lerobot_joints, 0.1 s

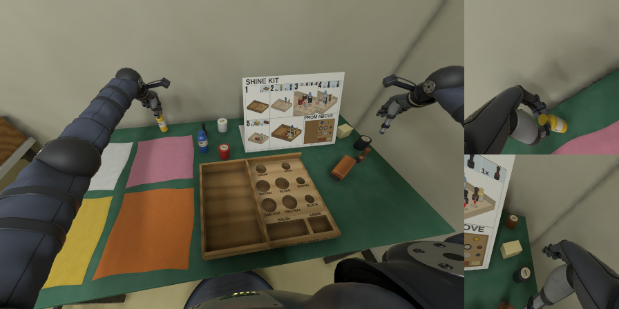R joints 35 84 -25 80 -116 68 -146, 500 -669 162, 0 1 -100, 77 -64 0, 96, tips 15 -12 123, 21 106 124, 4 106 125, -13 107 122, -28 104 102. L joints 80 8 -55 28 45 -60 17, 805 176 114, 0 0 -100, -100 0 0, 14, tips 15 -30 124, 24 -59 125, 6 -59 126, -9 -40 58, -21 -40 52. Torso joints 635. Base. Head -12 49. Camera 127 -17 544, 65 -14 -75, -21 -98 0
{"right_j1.pos": 35.3, "right_j2.pos": 84.1, "right_j3.pos": -25.2, "right_j4.pos": 79.5, "right_j5.pos": -116.5, "right_j6.pos": 67.9, "right_j7.pos": -145.8, "right_grip.pos": 100, "right_thumb_x.pos": 14.9, "right_thumb_y.pos": -12.0, "right_thumb_z.pos": 123.1, "right_index_x.pos": 21.1, "right_index_y.pos": 105.6, "right_index_z.pos": 124.2, "right_middle_x.pos": 3.9, "right_middle_y.pos": 106.3, "right_middle_z.pos": 125.3, "right_ring_x.pos": -12.5, "right_ring_y.pos": 106.7, "right_ring_z.pos": 121.6, "right_little_x.pos": -28.2, "right_little_y.pos": 104.4, "right_little_z.pos": 102.2, "left_j1.pos": 80.1, "left_j2.pos": 7.9, "left_j3.pos": -55.2, "left_j4.pos": 27.6, "left_j5.pos": 45.3, "left_j6.pos": -60.1, "left_j7.pos": 17.2, "left_grip.pos": 15, "left_thumb_x.pos": 15.3, "left_thumb_y.pos": -29.9, "left_thumb_z.pos": 124.2, "left_index_x.pos": 23.8, "left_index_y.pos": -59.2, "left_index_z.pos": 125.5, "left_middle_x.pos": 6.2, "left_middle_y.pos": -59.4, "left_middle_z.pos": 125.7, "left_ring_x.pos": -9.5, "left_ring_y.pos": -40.5, "left_ring_z.pos": 57.6, "left_little_x.pos": -21.4, "left_little_y.pos": -40.5, "left_little_z.pos": 52.1, "t1.pos": 634.7, "forward.pos": 0.0, "left.pos": 0.0, "turn_left.pos": 0.0, "pan.pos": -12.1, "tilt.pos": 48.5}

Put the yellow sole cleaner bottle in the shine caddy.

{"right_j1.pos": 35.1, "right_j2.pos": 84.2, "right_j3.pos": -25.3, "right_j4.pos": 79.6, "right_j5.pos": -116.4, "right_j6.pos": 67.6, "right_j7.pos": -145.6, "right_grip.pos": 100, "right_thumb_x.pos": 14.9, "right_thumb_y.pos": -12.0, "right_thumb_z.pos": 123.1, "right_index_x.pos": 21.1, "right_index_y.pos": 105.6, "right_index_z.pos": 124.3, "right_middle_x.pos": 3.9, "right_middle_y.pos": 106.3, "right_middle_z.pos": 125.3, "right_ring_x.pos": -12.6, "right_ring_y.pos": 106.7, "right_ring_z.pos": 121.6, "right_little_x.pos": -28.2, "right_little_y.pos": 104.3, "right_little_z.pos": 102.2, "left_j1.pos": 79.3, "left_j2.pos": 12.8, "left_j3.pos": -57.0, "left_j4.pos": 39.3, "left_j5.pos": 46.3, "left_j6.pos": -65.4, "left_j7.pos": 21.4, "left_grip.pos": 0, "left_thumb_x.pos": 15.6, "left_thumb_y.pos": -41.2, "left_thumb_z.pos": 121.1, "left_index_x.pos": 22.6, "left_index_y.pos": -52.8, "left_index_z.pos": 123.5, "left_middle_x.pos": 5.5, "left_middle_y.pos": -53.0, "left_middle_z.pos": 123.2, "left_ring_x.pos": -10.5, "left_ring_y.pos": -41.3, "left_ring_z.pos": 56.7, "left_little_x.pos": -21.0, "left_little_y.pos": -40.5, "left_little_z.pos": 52.0, "t1.pos": 635.5, "forward.pos": 0.0, "left.pos": 0.0, "turn_left.pos": 0.0, "pan.pos": -12.0, "tilt.pos": 48.5}
